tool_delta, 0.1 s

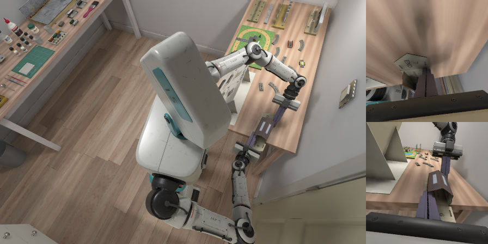R 294 1072 422, 47 37 80, 86 1 -51, 2. L 411 1075 481, -34 74 -58, 86 0 -51, 1. Base. Camera 1098, -8 90 43, 100 9 0

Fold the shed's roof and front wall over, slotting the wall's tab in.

R496500502500500499503 L502499502500501500499 B500500500
